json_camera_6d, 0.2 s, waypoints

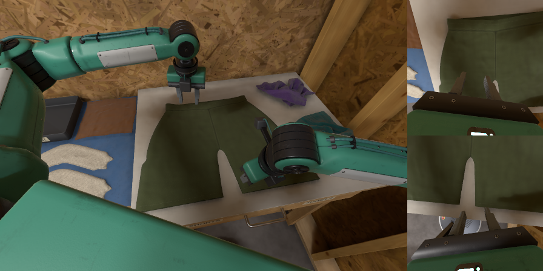R 137 112 513, -11 43 90, 90 -33 27, 44. L -51 -124 628, -1 54 84, 100 6 -3, 44. Base. Head 17 52. Camera 736, 0 -62 -79
{"right": {"position": [0.137, 0.112, 0.513], "rotation": [-0.412, -0.841, 0.351, 0.904, -0.329, 0.274], "gripper": 0.044}, "left": {"position": [-0.051, -0.124, 0.628], "rotation": [0.073, -0.838, 0.541, 0.997, 0.064, -0.034], "gripper": 0.044}, "base": [0.000, 0.000, 0.000], "head": [0.299, 0.899]}

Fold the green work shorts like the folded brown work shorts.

{"right": {"position": [0.100, 0.120, 0.519], "rotation": [-0.471, -0.824, 0.316, 0.871, -0.378, 0.312], "gripper": 0.044}, "left": {"position": [-0.066, -0.133, 0.650], "rotation": [0.038, -0.848, 0.529, 0.999, 0.037, -0.012], "gripper": 0.044}, "base": [0.000, 0.000, 0.000], "head": [0.297, 0.900]}
